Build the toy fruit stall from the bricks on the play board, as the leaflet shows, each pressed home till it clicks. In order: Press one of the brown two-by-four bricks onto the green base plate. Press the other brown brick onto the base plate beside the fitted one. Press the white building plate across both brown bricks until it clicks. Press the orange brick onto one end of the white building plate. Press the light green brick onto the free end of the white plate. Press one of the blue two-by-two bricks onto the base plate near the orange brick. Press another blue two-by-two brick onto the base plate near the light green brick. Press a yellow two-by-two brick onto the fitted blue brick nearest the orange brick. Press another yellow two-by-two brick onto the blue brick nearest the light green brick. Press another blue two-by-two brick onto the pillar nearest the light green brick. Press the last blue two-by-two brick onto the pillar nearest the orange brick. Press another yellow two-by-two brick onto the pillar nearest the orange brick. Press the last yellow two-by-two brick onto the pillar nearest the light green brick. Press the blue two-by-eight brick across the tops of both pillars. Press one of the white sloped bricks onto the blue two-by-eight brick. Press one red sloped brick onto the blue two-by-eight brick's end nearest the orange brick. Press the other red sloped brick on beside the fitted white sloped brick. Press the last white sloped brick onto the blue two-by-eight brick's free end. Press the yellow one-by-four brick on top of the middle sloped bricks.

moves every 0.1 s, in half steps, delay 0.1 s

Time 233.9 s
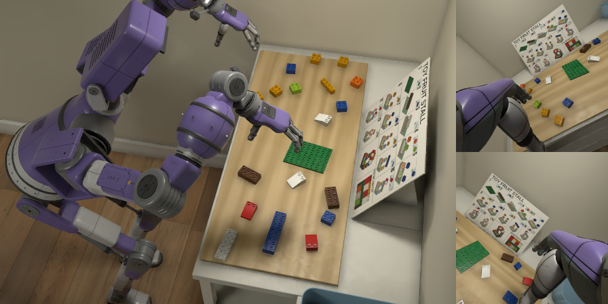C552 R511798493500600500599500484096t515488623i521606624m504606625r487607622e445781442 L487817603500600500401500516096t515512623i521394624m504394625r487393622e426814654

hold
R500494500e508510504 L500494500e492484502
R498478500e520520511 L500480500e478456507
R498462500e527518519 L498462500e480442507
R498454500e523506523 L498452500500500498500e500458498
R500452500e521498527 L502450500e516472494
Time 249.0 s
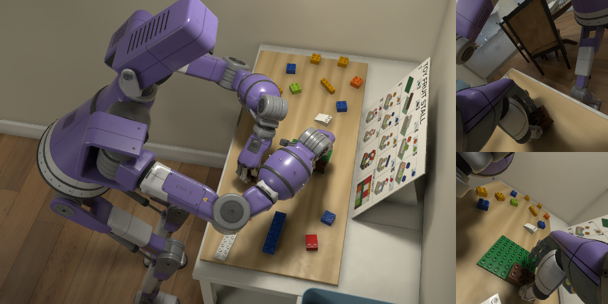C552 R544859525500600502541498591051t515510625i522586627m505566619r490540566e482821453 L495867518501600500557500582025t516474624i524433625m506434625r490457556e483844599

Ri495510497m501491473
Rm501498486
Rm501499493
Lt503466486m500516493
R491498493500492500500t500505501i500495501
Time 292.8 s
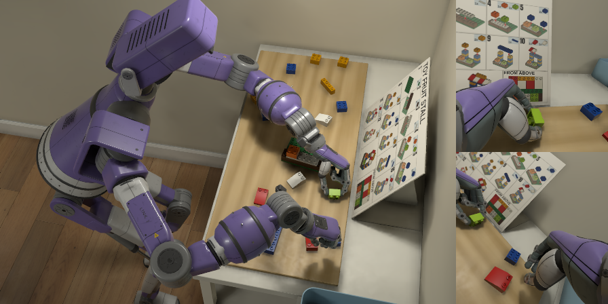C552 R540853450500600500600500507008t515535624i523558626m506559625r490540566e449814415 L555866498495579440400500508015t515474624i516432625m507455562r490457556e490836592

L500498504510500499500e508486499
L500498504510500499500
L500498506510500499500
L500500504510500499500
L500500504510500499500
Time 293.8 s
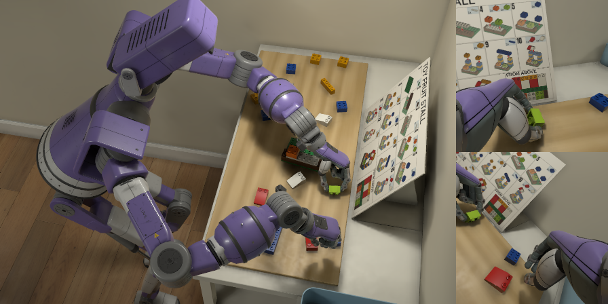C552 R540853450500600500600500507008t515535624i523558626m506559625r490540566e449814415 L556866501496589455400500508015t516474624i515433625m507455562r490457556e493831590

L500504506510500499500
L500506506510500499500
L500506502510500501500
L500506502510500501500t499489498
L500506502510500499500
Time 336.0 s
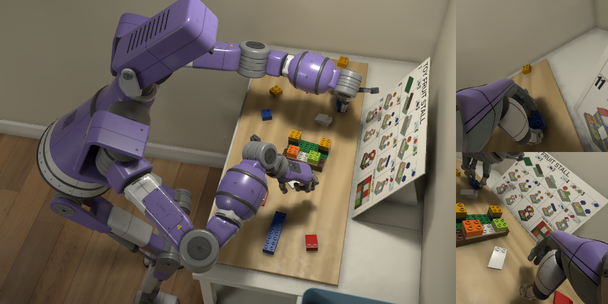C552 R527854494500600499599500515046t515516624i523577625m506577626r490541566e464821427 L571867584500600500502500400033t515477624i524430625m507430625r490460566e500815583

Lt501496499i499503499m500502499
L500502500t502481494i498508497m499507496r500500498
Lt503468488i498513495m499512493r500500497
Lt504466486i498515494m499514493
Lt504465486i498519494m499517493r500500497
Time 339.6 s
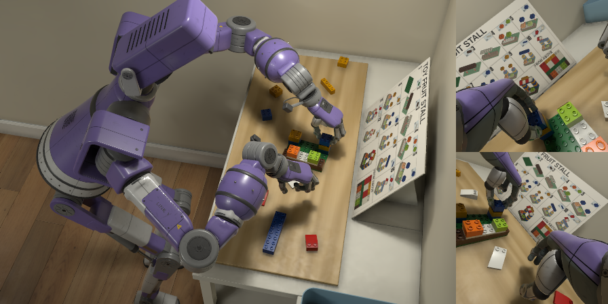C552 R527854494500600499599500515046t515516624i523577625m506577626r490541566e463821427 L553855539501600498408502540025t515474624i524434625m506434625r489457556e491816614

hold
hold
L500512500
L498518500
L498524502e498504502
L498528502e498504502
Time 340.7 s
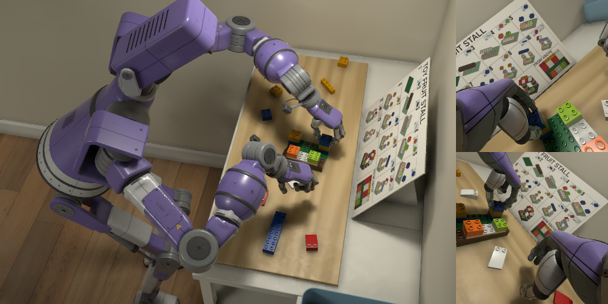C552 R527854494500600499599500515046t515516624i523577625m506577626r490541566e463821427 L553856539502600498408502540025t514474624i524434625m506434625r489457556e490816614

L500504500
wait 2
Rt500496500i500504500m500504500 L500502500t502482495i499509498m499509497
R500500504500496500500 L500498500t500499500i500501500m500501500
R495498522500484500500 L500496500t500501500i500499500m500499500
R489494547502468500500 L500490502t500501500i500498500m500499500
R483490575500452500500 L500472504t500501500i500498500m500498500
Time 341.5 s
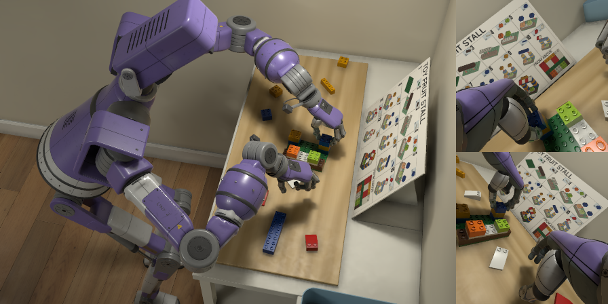C552 R527854496500600499598500520053t515513624i523581625m506581626r490541566e464821427 L553856539501600499408502540029t514477625i524433626m506433626r489457556e491816614

R478486598500444500500 L503458512500498500500t500502500i500497500m500497500
R473486614500440500500e548494553 L511458541502480500500t500507500i500492500m500492500r500501504
R472488620500438500500e550494563 L519466573502462500500t500507500i500492500m500492500r500501505
R472492624500438500500e549498573 L522486595500454500500r501501505
R472496624502440502500e548500583 L525508605500452502500r501501505
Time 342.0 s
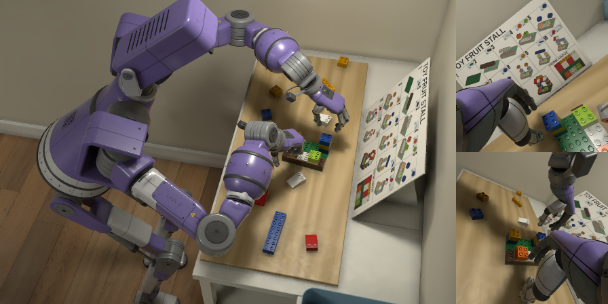C552 R521851523500600499574501567053t515512624i523581625m506581626r490541566e475820439 L555847548502600499403502526042t514482625i524425626m506426626r489458559e490812617

R472502626502438502500e544500591 L528518612500450502500r500501505
R472508624502438500500 L527520610500452500500t501500500r500501504
R472514622502440498500 L527518610500452500500r500501503
R472520620500438500500 L528518612500452500500e485498519
R477528606500438500500 L528518612502452500500e489494515
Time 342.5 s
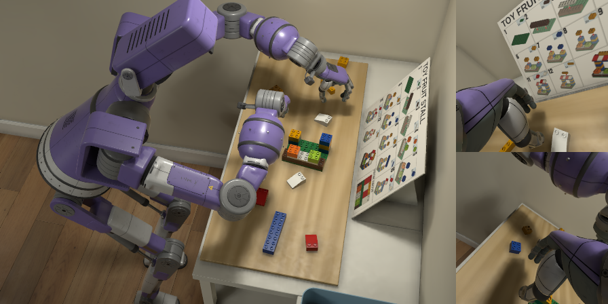C552 R513852557500600500525500597053t515512624i523581625m506581626r490541566e486820465 L563850578501600499402501480046t515484625i524423626m506423626r490459565e484812626

R481532581502444500500e506496590 L527518608502454500500e495498508
R487536551502466500500e504490554 L527518608500454500500e498500502
R494534526502488498500e502490524 L527518610500452500500e504500498
R499522510e500498504 L527518610502452500500
L527516606502452500500
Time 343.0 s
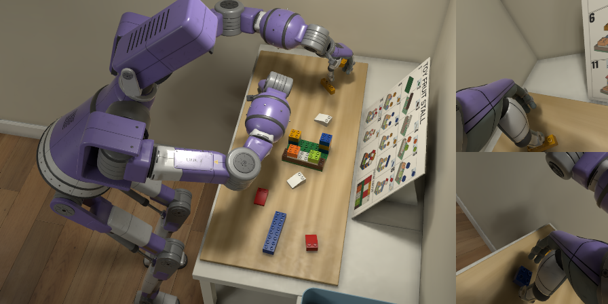C552 R509861577500600499485500599053t515512624i523581625m506581626r490541566e489819485 L571855608500600499421500439046t515484625i524423626m506423626r490460566e483811627

L524516595500452500500
R502500498500500500500 L521516577502454498500
L516516555502462498500
R500498500 L510516533502470500500
L505510516502484500500
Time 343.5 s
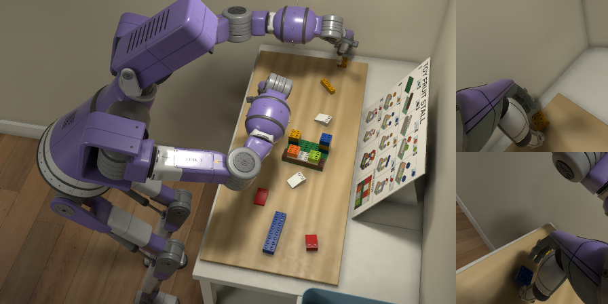C552 R509862577500600500486500599053t515512624i523581625m506581626r490541566e489819485 L577860632501600499454500411046t515484625i524423626m506423626r490460566e489811618

R500500500
hold
L500500498500500500500
R500502500t500504500i500497500m500497500 L502502498
R500514500t500509500i500492500m500491500e502496498 L504514500
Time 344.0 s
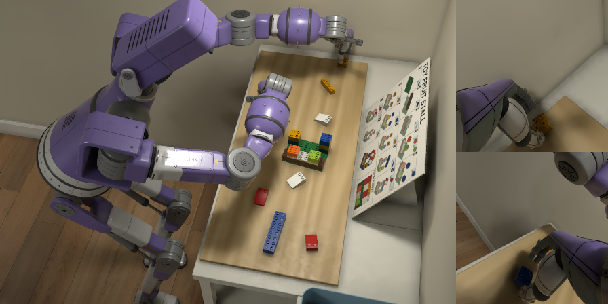C552 R509861577500600500486500599053t515512624i523581625m506581626r490541566e489819486 L578861634501600500461500408046t515484625i524423626m506423626r490460566e491811615

R500526500t500513500i500488500m500487500e502492496 L504526500
R500528498t500512500i500488500m500487500e500498496 L502530500500500502500
R500522500t500510500i500488500m500487500 L502522500
R500512500t500509500i500489500 L500512500
Rt501510497i499495498m500494497r500500499
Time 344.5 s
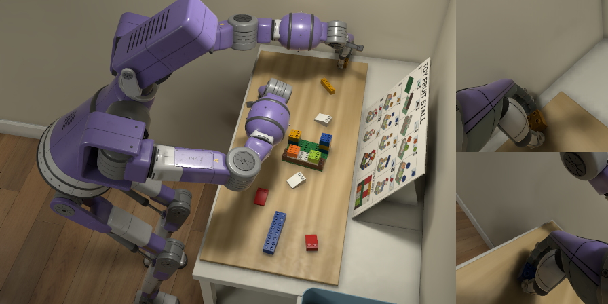C552 R509867577500600500486500599028t515524625i524567626m506567627r490541566e489818485 L578867635500600500461500408046t515484625i524423626m506423626r490460566e493813612

Rt503524492i498491496m499490494r500500497
Rt504535485i498486493m499485491
Rt504533487i498485495r500500497
R500502500t504534487i498482495m499482493r500500497
hold
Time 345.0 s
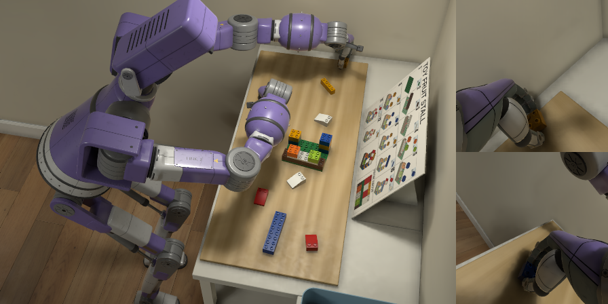C552 R509867577500600500486500599025t515526624i523567625m506567625r490541563e489819485 L578867634500600500461500408046t515484625i524423626m506423626r490460566e493813612

Rr500500497
R500500498 Lt500497500i500504500m500503500
R504482494i498482494r500501497e506482494 Lt500491500i500509500m500509500
R511458487500504500500e509468483 Lt500488500i500513500m500513500
R524440468500516500500e510462463 Lt500488500i500513500m500513500
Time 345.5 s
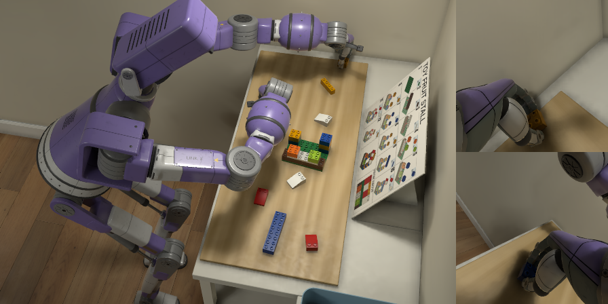C552 R510864576500600500486500599025t515526624i524567626m506566625r490541558e489817484 L578867634500600500461500408036t515479625i524428626m506428626r490460566e493813612

R541432447500530500500r500501498e508458445 Lt500489500i500507500
R557438426500536500500e503460432 Lt500493498i499504498m500503498r500500499
R565454416500538500500 L500502498t502478493i498509496m499509495r500500497
R561482420498536500500 Lt504467486i497516494m499515492
R552502432498534500500 Lt504465485i498517494m499517492r500500497
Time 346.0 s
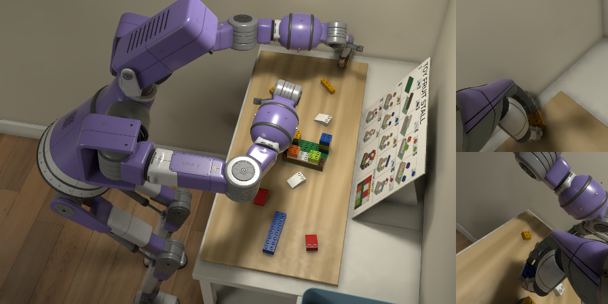C552 R523850558500600500516500599025t515526624i524567626m506566625r490542556e490807469 L578867634500600500461500408026t515475625i524434625m506434626r490460564e493813612

R539516451500532500500 Lt504464485i498520493m499518492r500500497
R522522470500524500500 Lt504465486
R509516487498512500500 Lr500500497
R504506498 Li497519494r500500497
hold
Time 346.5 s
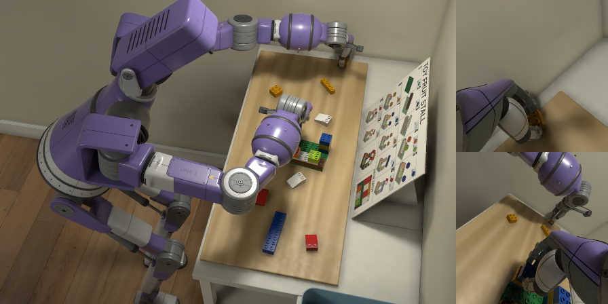C552 R530853549500600499536501593025t515526624i524567626m506566625r490542556e488808461 L578867634500600500461500408025t515474624i525434625m506434625r490460560e493813612

Lr500499497
hold
R498502502504498500500
R500506504 Lr500499499
R500512502502498502500
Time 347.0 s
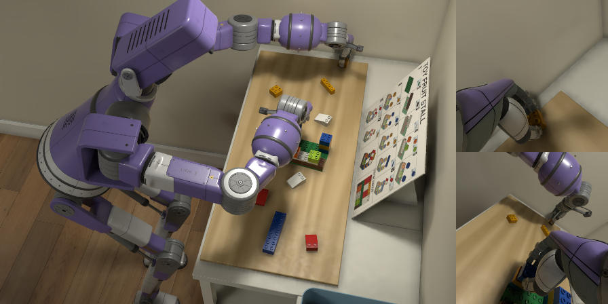C552 R530854549500600500535500594025t515526624i524567626m506566625r490542556e488808461 L578867634500600500461500408025t515474624i524434626m506434625r490459557e493813612

R500514500
Lr500499499
Rt503534487r500501500
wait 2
R500512500
R500518498
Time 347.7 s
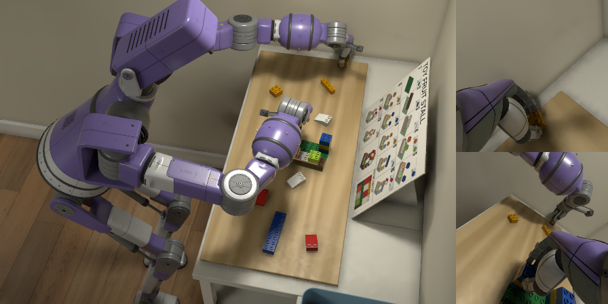C552 R530855549499600501534499594025t515526624i524567625m506566625r490543556e488810461 L578867634500600500461500408025t515474624i524434626m506434625r490457555e493813612

R498524498500500500500
R498528498
R498526498e498506498
Re500502500
R500516498
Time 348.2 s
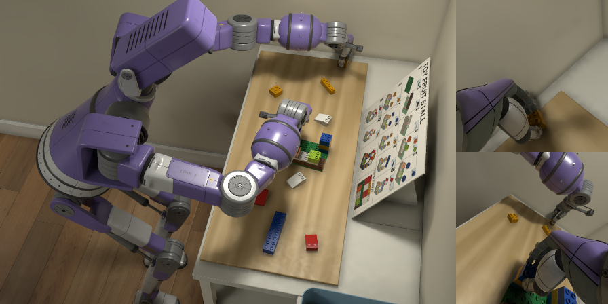C552 R530856550500600502535498594025t515526624i524566625m506566625r490543556e488811461 L578867634500600500461500408025t515474624i524434626m506434625r490457555e493813612

R500508498
R500506498
R500504498
hold
hold
R500500500t502518495i499491498m500491497 L495480492
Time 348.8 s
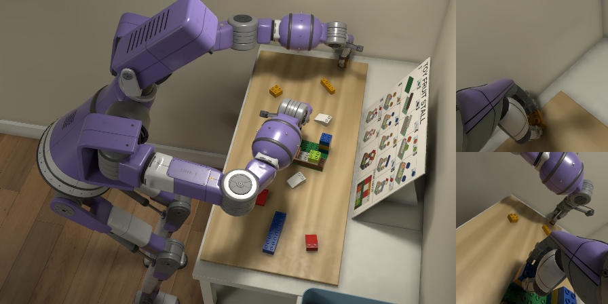C552 R530856550500600501534499594025t515526624i524566625m506566625r490543556e488810461 L578867634500600500461500408025t515474624i524434626m506434625r490457555e493813612

R500498500t500501500i500499500m500499500 L489460479500504500500
R500496498t500499500i500501500m500501500 L477454457500518500500
R500494498t500499500i500502500m500502500 L466460436500534500500e458492565
R500480498t500499500i500502500m500502500 L455464419500544500500
R498464494t500498500i500503500m500502500 L445462401498552502500
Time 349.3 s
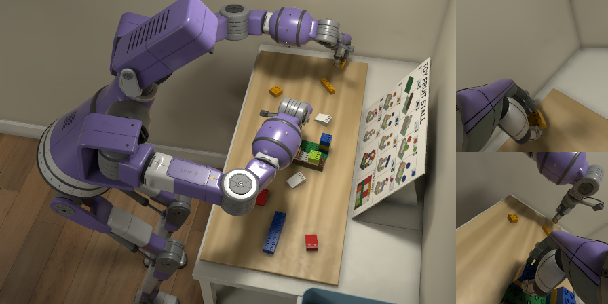C552 R530855549499600501534499594030t515523625i524568626m506568626r490543556e488809461 L572857623501600501445501416025t515474624i524434626m506434625r490457555e487812623

R492458472500514500500t500493500i500508500m500508500r500498504 L441464392498554502500t503465486i497520493
R488462441500536500500t500489500i500513500m500513500r500499505 L438466388498554502500
R482480415500550500500i500510500r500499505 L438472386498554502500e483490519
R477502399500554500500r500499505 L438476384498554502500e493488511
R475518393500552500500t500498500r500499505 L440482388498552502500
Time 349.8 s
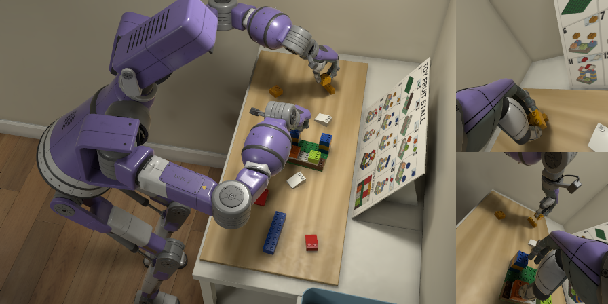C552 R527847535500600501559499580053t515513625i524581626m506581626r490542561e484804448 L555848593501600500411501454025t514474624i524434626m506434625r490457555e478810633

R475522391498552502500r500499504 L438490386498554502500
R477520393498554502500e443500426 L438494384500554502500
R477520393500552500500r500499501 L440498386500554502500
R475522391500554500500t500501500 L445500391498554502500
R475522391498554502500 L450502407498552502500e515502483
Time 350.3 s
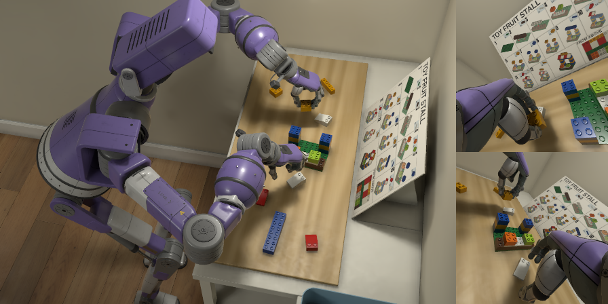C552 R520852505501600501591499541054t515512625i524581626m506582626r490540566e468805426 L538846563500600501400500503025t514474624i524434626m506434625r490457555e480811631

R475522391498552502500 L463508430498548502500
R477522391498554502500 L475516454500540502500
R479520401500554502500 L486518475500524500500
R480518415500552500500e458496479 L495508490498510500500
R484518435498546500500
